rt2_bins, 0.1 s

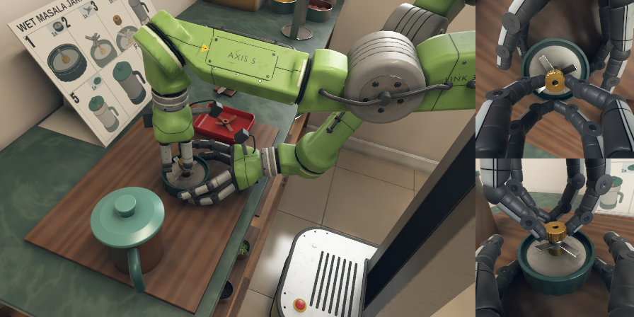R 485 245 40, 90 35 -26, 36 -93 -1, 126, tips 18 -73 147, 18 70 148, -18 56 145, -18 -51 146. L 511 258 73, 1 -1 -100, -57 82 -1, 18, tips 20 17 145, 18 -17 146, -18 -6 145, -18 4 145. Base. Camera 262 664 568, 20 -67 -71, -93 -35 7

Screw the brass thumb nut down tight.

0 128 128 128 128 128 128 0 128 128 128 128 128 128 128 128 128 128 128 128 128 127 128 128 128 122 248 128 128 128 128 128 128 128 128 128 128 128 128 128 128 128
